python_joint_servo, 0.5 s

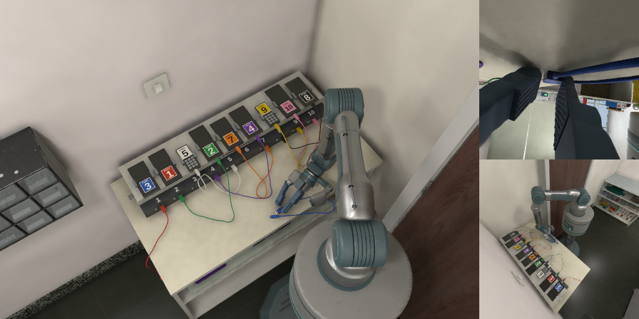R joints 33 78 103 -134 -60 7, 355 -27 819, -18 86 -48, -98 -14 12, 21. Torso joints 346. Base. Camera -120 429 2403, 42 -24 -88, -55 -84 -3
arm.servo_j([0.576, 1.365, 1.795, -2.345, -1.052, 0.118])
arm.gripper.move(0.021)
torso.move(0.346)
base.move(0.000, 0.000, 0.000)

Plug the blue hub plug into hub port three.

arm.servo_j([0.576, 1.373, 1.786, -2.347, -1.054, 0.121])
arm.gripper.move(0.000)
